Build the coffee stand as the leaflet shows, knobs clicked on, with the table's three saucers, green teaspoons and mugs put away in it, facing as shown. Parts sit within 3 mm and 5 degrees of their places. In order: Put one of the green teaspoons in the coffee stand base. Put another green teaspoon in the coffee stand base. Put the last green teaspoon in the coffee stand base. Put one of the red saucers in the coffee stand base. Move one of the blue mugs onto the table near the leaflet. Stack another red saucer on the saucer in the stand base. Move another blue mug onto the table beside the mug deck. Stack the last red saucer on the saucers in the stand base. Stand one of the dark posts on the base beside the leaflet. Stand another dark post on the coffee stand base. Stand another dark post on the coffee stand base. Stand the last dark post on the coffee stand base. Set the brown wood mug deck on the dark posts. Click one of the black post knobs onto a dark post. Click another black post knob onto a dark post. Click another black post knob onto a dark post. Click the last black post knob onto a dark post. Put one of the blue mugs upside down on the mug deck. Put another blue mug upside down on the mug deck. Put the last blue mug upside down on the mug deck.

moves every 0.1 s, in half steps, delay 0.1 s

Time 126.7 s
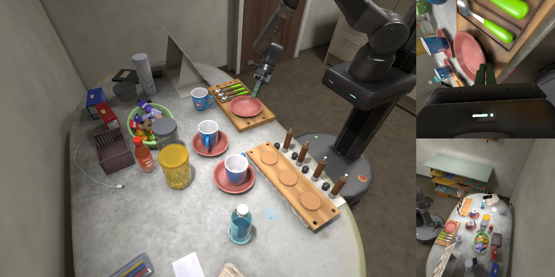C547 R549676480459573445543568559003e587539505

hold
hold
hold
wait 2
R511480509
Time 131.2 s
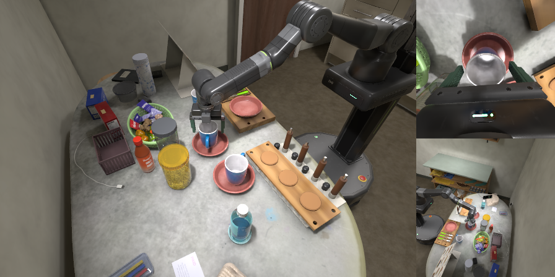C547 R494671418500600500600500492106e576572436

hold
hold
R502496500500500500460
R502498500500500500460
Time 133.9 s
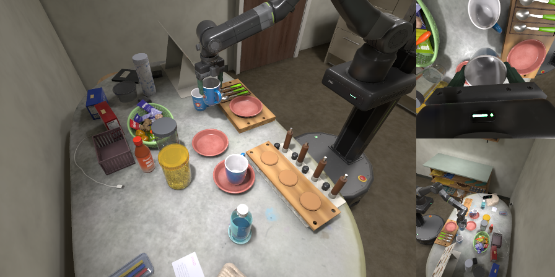C547 R499641460499600500578501563081e583542462

R515490617502438500500
R515494617502438500500
R515498617500438500500
R513500617500438500500
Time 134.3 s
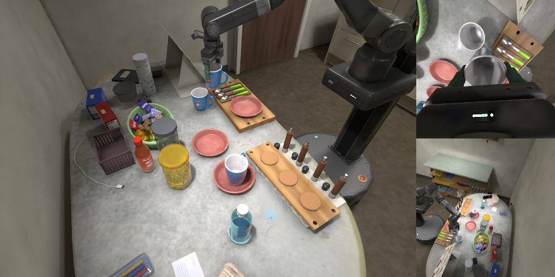C547 R502640487500600500540501592081e584539476

R513508617502438500500
R515516617502440500500
R515528615500440500500
R513538613500440500500
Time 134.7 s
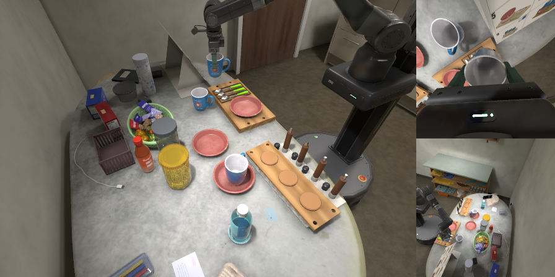C547 R504643513500600500494500600081e582542490

R513550607500444500500
R514560601500448500500
R511568591500452502500
R510570577502458502500
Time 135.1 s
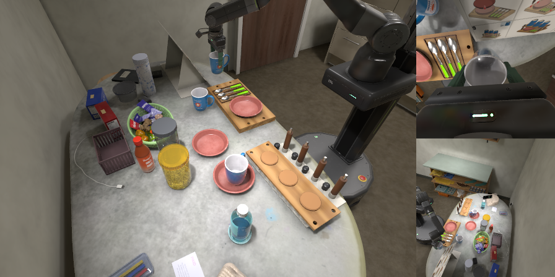C547 R507656537500600499453501588081e578553504

R508562554502470500500
R506550530500484500500
R505536510500494502500
R502522502
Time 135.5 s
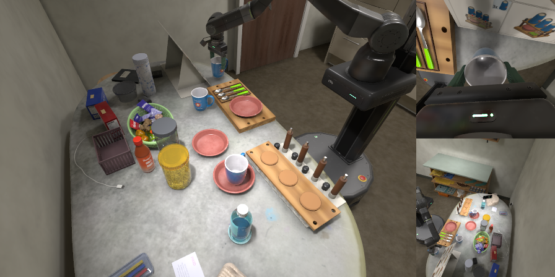C547 R508670548500600499437501578081e576562509

R502508500
hold
hold
hold
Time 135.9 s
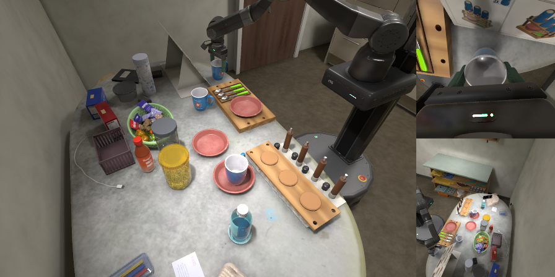C547 R508672548500600499437500578081e575563509

hold
hold
R504496498
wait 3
R502498498500500500519
hold
hold
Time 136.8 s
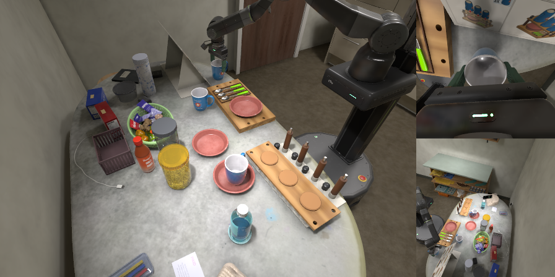C547 R508672548500600500437500578083e575563509

hold
hold
hold
R502486500
R502462500
